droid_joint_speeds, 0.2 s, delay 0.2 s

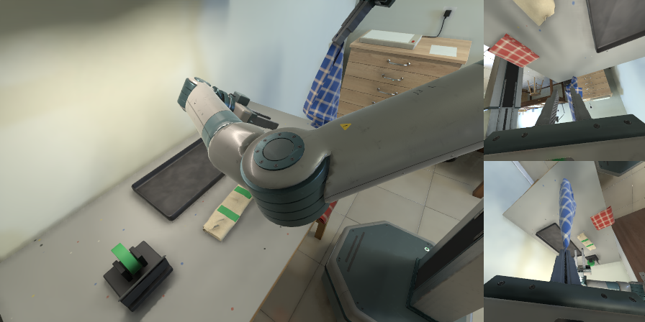R joints 87 39 -71 139 -106 77 -128, 497 -35 1164, 38 49 -79, -76 65 4, 2. L joints 62 50 -69 81 128 -83 -90, 571 220 983, -32 -75 -57, 92 -39 0, 31. Torso joints 777. Base. Camera 259 740 1378, 47 -57 -67, -79 -61 -5

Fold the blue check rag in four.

[0.00, 0.00, 0.00, 0.00, 0.00, 0.00, 0.00, 1.00, 0.00, 0.00, 0.00, 0.00, 0.00, 0.00, 0.00, 0.76, 0.000, 0.000, 0.000, 0.00]
